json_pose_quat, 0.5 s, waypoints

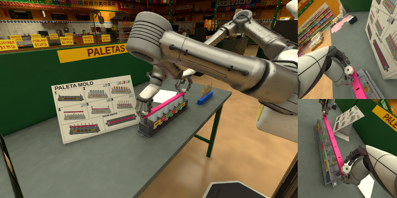R 572 -116 937, 0 -1 -100, 72 69 0, 42, tips 14 22 134, 26 80 135, 7 80 135, -11 43 71. L 571 276 936, 0 0 -100, 0 -100 0, 42, tips 14 -22 134, 26 -79 135, 7 -79 135, -11 -44 71. Base. Camera 123 742 1328, 60 -67 -44, -75 -67 -1
{"right": {"position": [0.572, -0.116, 0.937], "rotation": [0.002, 0.392, 0.920, -0.002], "gripper": 0.042, "thumb": [0.014, 0.022, 0.134], "index": [0.026, 0.080, 0.135], "middle": [0.007, 0.080, 0.135], "ring": [-0.011, 0.043, 0.071]}, "left": {"position": [0.571, 0.276, 0.936], "rotation": [0.001, -1.000, 0.002, -0.002], "gripper": 0.042, "thumb": [0.014, -0.022, 0.134], "index": [0.026, -0.079, 0.135], "middle": [0.007, -0.079, 0.135], "ring": [-0.011, -0.044, 0.071]}, "base": [0.000, 0.000, 0.000]}

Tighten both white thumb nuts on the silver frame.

{"right": {"position": [0.573, -0.116, 0.937], "rotation": [0.001, 0.411, 0.912, -0.002], "gripper": 0.030, "thumb": [0.015, 0.028, 0.134], "index": [0.026, 0.073, 0.135], "middle": [0.007, 0.073, 0.135]}, "left": {"position": [0.570, 0.275, 0.936], "rotation": [0.002, -1.000, 0.028, -0.001], "gripper": 0.028, "thumb": [0.015, -0.028, 0.134], "index": [0.026, -0.070, 0.135], "middle": [0.007, -0.070, 0.135], "ring": [-0.011, -0.044, 0.070]}}
